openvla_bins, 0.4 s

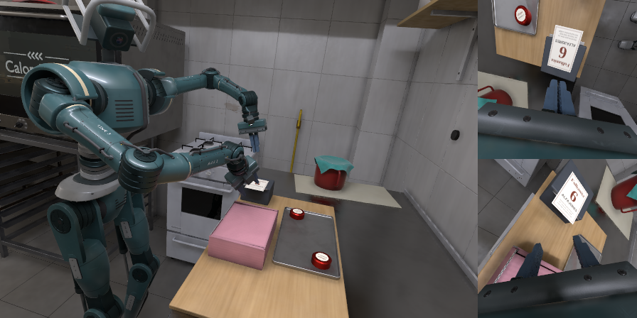R 38 100 1000, 29 57 77, 73 -65 21, 55. L 72 -41 1157, 17 96 22, -94 10 32, 3. Base. Camera 529, 10 -95 -31

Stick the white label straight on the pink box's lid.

134 127 150 149 102 83 128 128 128 128 128 128 128 15 128 128 128
